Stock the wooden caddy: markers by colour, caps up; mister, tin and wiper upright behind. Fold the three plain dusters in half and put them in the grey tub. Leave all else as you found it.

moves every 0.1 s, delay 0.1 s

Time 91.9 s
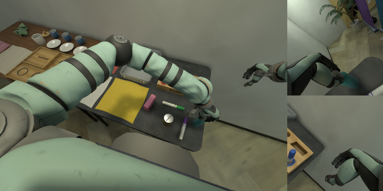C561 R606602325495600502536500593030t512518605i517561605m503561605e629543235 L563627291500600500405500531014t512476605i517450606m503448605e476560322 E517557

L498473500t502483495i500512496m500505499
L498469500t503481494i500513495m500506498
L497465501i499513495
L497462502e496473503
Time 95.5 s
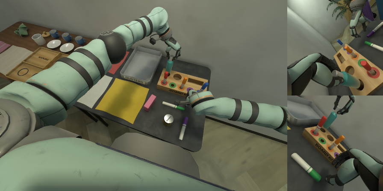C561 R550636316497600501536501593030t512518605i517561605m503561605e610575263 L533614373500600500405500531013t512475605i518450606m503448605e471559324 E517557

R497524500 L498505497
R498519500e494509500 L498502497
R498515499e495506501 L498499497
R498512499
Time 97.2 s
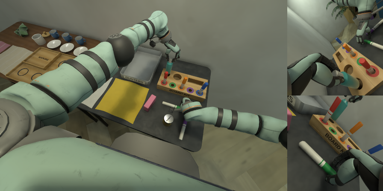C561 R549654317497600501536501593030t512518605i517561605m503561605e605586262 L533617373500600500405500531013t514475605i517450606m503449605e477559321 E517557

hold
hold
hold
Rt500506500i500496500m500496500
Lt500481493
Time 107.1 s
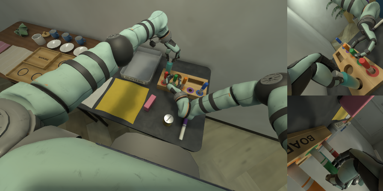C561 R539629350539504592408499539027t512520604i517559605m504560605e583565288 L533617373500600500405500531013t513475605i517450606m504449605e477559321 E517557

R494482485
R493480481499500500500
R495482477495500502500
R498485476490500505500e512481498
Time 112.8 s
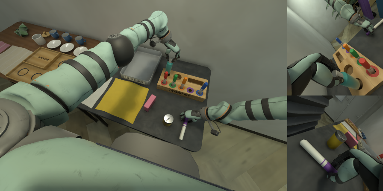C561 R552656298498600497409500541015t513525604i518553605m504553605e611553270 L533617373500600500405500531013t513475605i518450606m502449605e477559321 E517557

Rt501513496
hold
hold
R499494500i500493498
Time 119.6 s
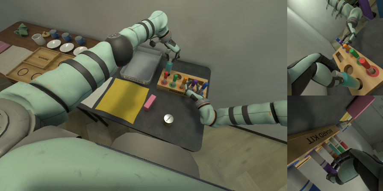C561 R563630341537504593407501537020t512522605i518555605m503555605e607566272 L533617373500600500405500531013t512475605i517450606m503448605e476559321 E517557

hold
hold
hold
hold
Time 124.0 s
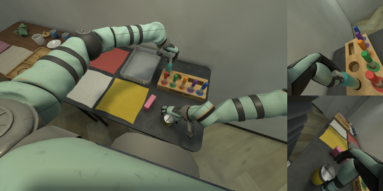C561 R527638296500600500421500561066t512500605i518578605m503578605e607554275 L533619373502600499403502476013t513475605i517450606m503449605e451560329 E517557

R500506499 L500505499t500482494m501505498
R499509500 L500508498
R499510500 L499509498
R500509499 L499509499
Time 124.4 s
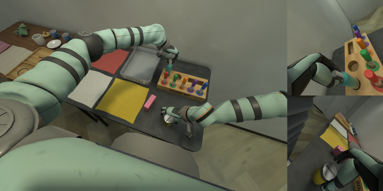C561 R527641297500600500421500561066t512500605i518578605m503578605e606556275 L533621373502600499403502476013t512475605i517450606m503448605e451562329 E517557

R500508499 L500509499
R499507499e497504502 L500508498e505504498
R499506499 L499508498e505503499
R500504499 L499507499t503482494
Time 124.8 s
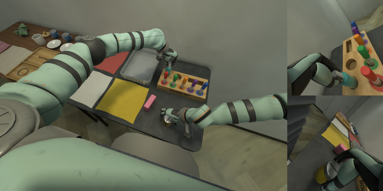C561 R527645297499600500421500561066t512500605i518578605m503578605e606559275 L533626373502600499403502476013t511475605i517450606m503448605e453564328 E517557

R500502498 L499505499
L499502498
R499499499
L499499499
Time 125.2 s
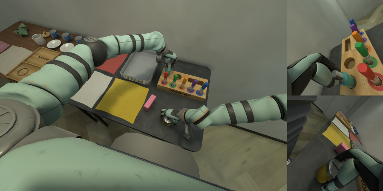C561 R527647297500600500421500561066t512500605i518578605m503578605e606561275 L534629373502600499403502476013t511475605i517450606m503448605e453565327 E517557

hold
R500499500
Rt500502500i500497500m500497500 Lt503487496i500510496m500505498
Rt500505500i500495500m500495500 Lt501495499i500503499m500502499
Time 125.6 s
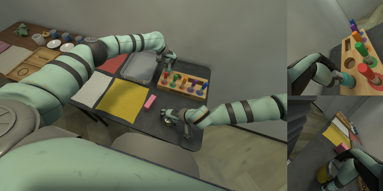C561 R527647297500600500421500561066t512500605i518578605m503578605e605561275 L534629373502600499403502476013t511475605i517450606m503448605e454566327 E517557

Ri500495500m500495500 Lt500501500i500499500m500499500
Rt500505500i500495500m500495500 Li499498500m500498500
Rt500504500i500495500m500495500 Lt500501500i499498500m500498500
Rt500504500i500495500m500495500 Lt500502500i500498500m500497500
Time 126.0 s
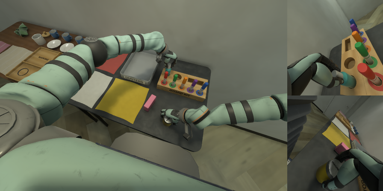C561 R527647297500600500421500561056t513504605i518573605m503573605e606561275 L533629373502600499403502476016t511477605i518449606m503446605e454566327 E517557

Rt500504500i500495500m500495500 Lt500505500i500493500m500494500
Rt500504500i500495500m500495500 Lt501509499i500488499m500491500
Rt500504500i500501500m500495500 Lt501506499i500491499m500494500
Rt500499500i500501500m500495500
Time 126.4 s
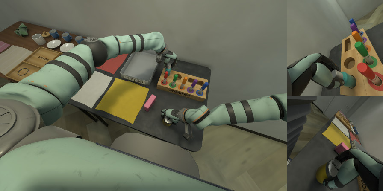C561 R527647297500600500421500561047t513508605i518568605m503568605e606561275 L533629373502600499403502476024t511480605i517444606m503442605e454566327 E517557

Rt500504500i500497500m500499500
Rt500512499i500491499m500497499
Rt501520497i500487498m501496498
Rt501520497m501494498
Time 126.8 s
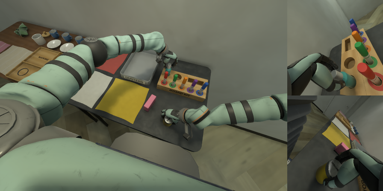C561 R527647297500600500421500561044t513510605i518567605m503566605e606561275 L533629373502600499403502476034t512484604i517437605m503438605e454566327 E517557

Rt501520497i499487498m501492499
Rm500492499
hold
Ri499487498
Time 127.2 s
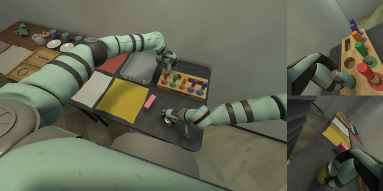C561 R527647297500600500421500561042t512511605i518566605m503565605e606561275 L533629373502600499403502476034t512484604i517437605m503438605e454566327 E517557

hold
L499497498
R500495500 L499492498
R500490501 L500485499
R500485502 L500478499
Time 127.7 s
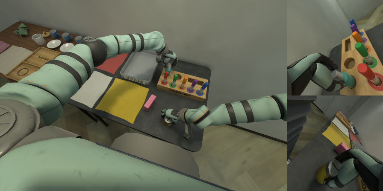C561 R527646297500600500421500561042t512511605i518566605m503565605e606560275 L533628373502600499403502476034t512484604i517437605m503438605e453565328 E517557

R501480503 L498473498
R502475504 L491470498500499500500
R501471505 L483469498500497500500
R501467506 L471477498500496500500
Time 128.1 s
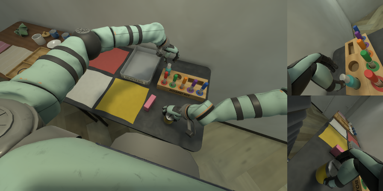C561 R527638298499600500421500561042t512511605i518566605m503565605e606552276 L532618373502600500403502475034t512484604i517437605m503438605e449558330 E517557

R502463508 L461486497500495500500e462484501
R502460510500501500500 L457493497499494500500
R503458512500502500500 L457495497499493501500
R506460517500503500500e489451497 L458497497499493501500
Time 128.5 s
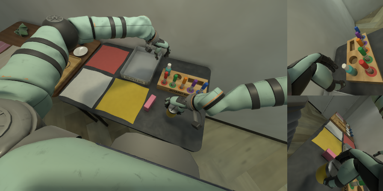C561 R529623302499600500421499562042t512511605i518566605m503565605e606536276 L517611372502600500405502468034t512484604i517437605m503438605e432551330 E517557

R508464523500505500500e486453497 L461497497500494501500
R509471530500508500500t502520496e483462499 L464497498500495501500
R511478535500510500500e483470501 L467497498499495501500
R512486538500511500500e483483505 L471499497499496501500
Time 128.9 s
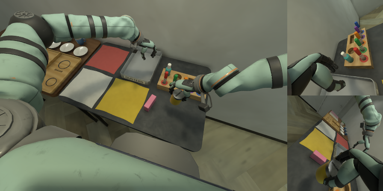C561 R532608313499600500427499568042t513511605i518566605m503565605e602517274 L500610372501600501409501459034t512484604i517437605m503438605e417547327 E517557

R513492540500512499500e483490508 L475498498500497500500
R513496541500513499500e481494511 L479497498500497500500
R513497540501513500500e479496512 L483497498499497501500
R514497540501513500500e476497513 L487498498500498501500
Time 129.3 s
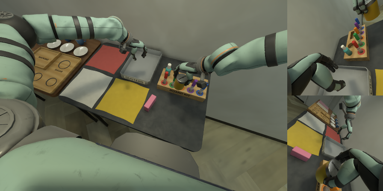C561 R538604331500600499440500580042t513511604i518566605m503565605e594511277 L489610371501600500411501454034t512484604i517437605m503438605e409545323 E517557

R514498540501513500500e473500515 L490498498500499500500
R513498541501513500500e478505514 L495498498500499500500
R513498541501513499500e494520513
R513501539501513500500e505531512
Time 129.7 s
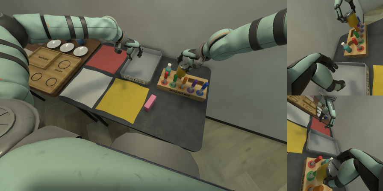C561 R543604350499600500457500590042t513511604i518566605m503565605e583510283 L484609371500600500413500452034t512484604i517437605m503438605e405544321 E517557

R514506536501512500500e500532513
R511517527501509500500e491530515
R507527517500506500500
R503530507
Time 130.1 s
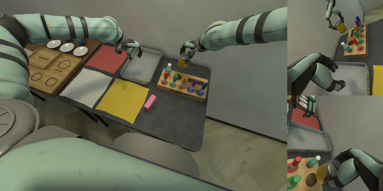C561 R548607365499600500473499596042t513511604i518566605m503565605e582522288 L484610371500600500413500451034t512484604i517437605m503438605e405544321 E517557

R501531500501501499500e498529507
R501529497e502530505
R501526497e503527502
R501522497
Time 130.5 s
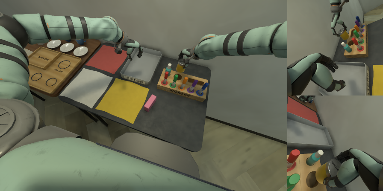C561 R549621368499600500476500597042t513511604i518566605m503565605e582534291 L484610371500600500413500451034t512484604i517437605m503438605e406544321 E517557

R500519498
R500515498
R500512497
R500509498
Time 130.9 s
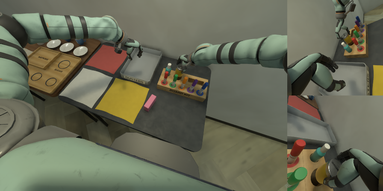C561 R549630368499600500476500597042t513511604i518566605m503565605e581541291 L484609371500600500413500451034t512484604i517437605m503438605e405544321 E517557

R500507497
Rt500520497
hold
R500498498
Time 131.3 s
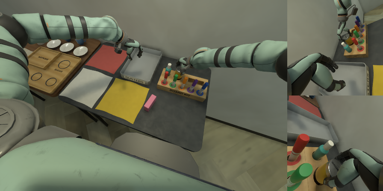C561 R549633368499600501476499597042t513511604i518566605m503565605e581544292 L484609371500600500413500451034t512484604i517437605m503438605e405544321 E517557

hold
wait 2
R501498497
R501498496 L502498498
hold
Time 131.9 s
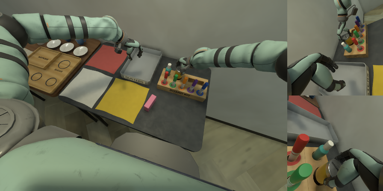C561 R549633368499600501476499597042t512511605i518566605m503565605e581544292 L484609371500600500413500451034t512484604i517437605m503438605e405544321 E517557

R501498497
hold
hold
R500502498
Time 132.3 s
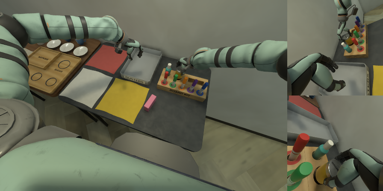C561 R549633367499600501476499597042t512511605i518566605m503565605e581544292 L484609371500600500413500452034t512484604i517437605m503438605e405544321 E517557

R500506498
R500508498e501515499
R500509498e502517498
R501509498
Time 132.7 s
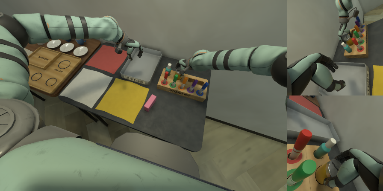C561 R549637368499600500476499597042t512511605i518566605m503565605e581548292 L484609371500600500413500451034t512484604i517437605m503438605e406544321 E517557

R500510497
R500509497
R500509498
R500508498
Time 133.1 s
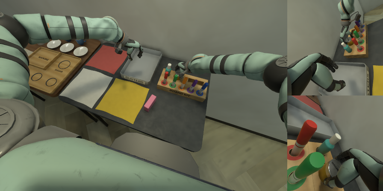C561 R549641368499600500476499597042t512511605i518566605m503565605e581553291 L484610371500600500413500452034t512484604i517437605m503438605e406544321 E517557

R500505498
hold
R500499497
hold
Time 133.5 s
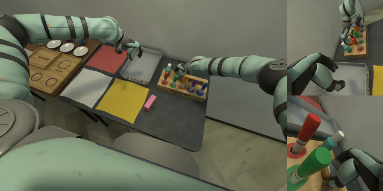C561 R549644368499600501476499597042t512511605i518566605m503565605e580556291 L484609371500600500413500452034t512484604i517437605m503438605e406544321 E517557

hold
Rt501515498i499490499m501494499
Rt500505500i500497500m500498500
Rt500499500i500501500m500501500
Rt500499500i500501500m500501500
Rt500498500i500502500m500502500
R501499498t500498500i500502500m500502500
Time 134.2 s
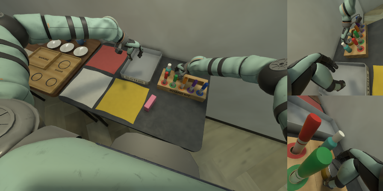C561 R549644368499600501476499597045t512509605i518568605m503567606e580556291 L484610371500600500413500452034t512484604i517437605m503438605e406544321 E517557

Rt500495500i500505500m500507500
Rt500495500i500506500m500507500
hold
Rt500499500
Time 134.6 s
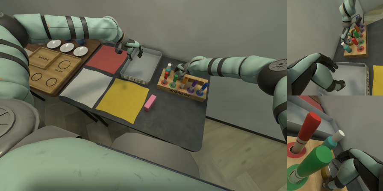C561 R549645368499600501476499597052t512506605i518571605m503571606e580556291 L484610371500600500413500452034t512484604i517437605m503438605e406544321 E517557

hold
hold
R500492497t501500500
R500485497t501506500i500496500m501498500
R500478497t500502500i500498500
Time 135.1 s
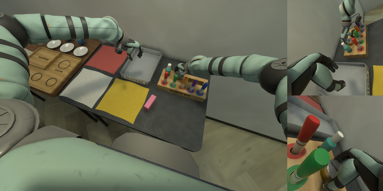C561 R549643368500600501476499597058t512504605i518574605m503575606e580555291 L484610371500600500413500451034t512484604i517437605m503438605e406544321 E517557

R500472497t500504500i500497500
R500466497t500511499i499492499m500495499
R500462497t500502500i500498500m500499500e507473498
R498459496500499500500t500498500i500502500e506471497
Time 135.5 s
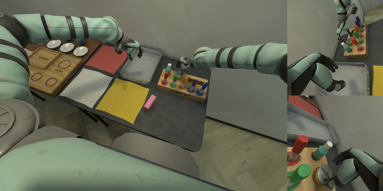C561 R549630368499600501476499597045t513512604i518568605m504571605e583546291 L484609371500600500413500452034t512484604i517437605m503438605e406544321 E517557

R495460493500497500500t500494500e506471495
R487467485499493500500e505475495
R478478476499489500500e505480494
R473488471500487500500e502487497
